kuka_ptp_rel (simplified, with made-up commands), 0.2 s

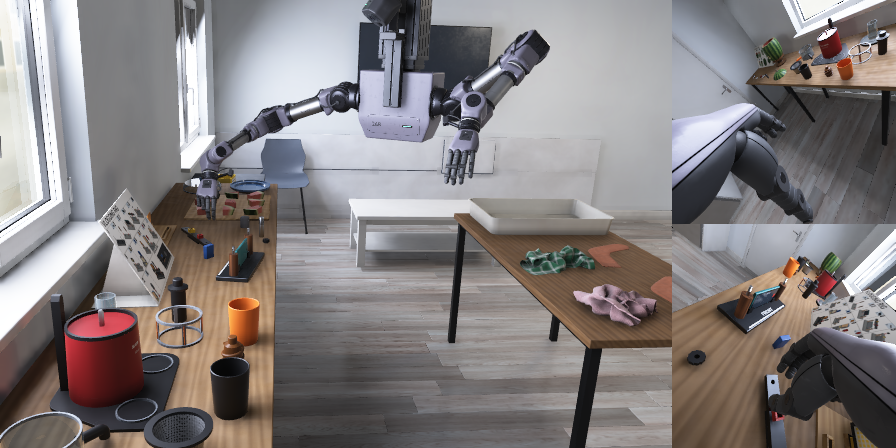R joints -17 71 79 107 -45 -57, 373 -621 119, -1 0 -100, 89 46 -1, 32, tips 15 23 125, 23 71 126, 5 70 125, -11 40 66, -27 38 59. L joints -25 133 126 52 -26 87, 517 347 406, 0 0 -100, -100 0 0, 96, tips 15 12 123, 26 -105 124, 5 -106 125, -16 -106 122, -40 -102 103. Torso joints 774. Base. Camera 2205 715 743, -88 -39 -28, -41 91 3

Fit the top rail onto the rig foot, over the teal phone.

R: PTP_REL {A1 -4.62, A2 1.51, A3 1.82, A4 -3.46, A5 9.25, A6 12.39}
R: GRIP(45.0)
R: SET_thumb({thumb_x 0.0, thumb_y -2.6, thumb_z -0.8})
R: SET_index({index_x 0.1, index_y 2.0, index_z 0.0})
R: SET_middle({middle_x 0.0, middle_y 3.0, middle_z 0.0})
L: PTP_REL {A1 0.02, A2 -0.03, A3 0.01, A4 0.04, A5 -0.03, A6 -0.06}
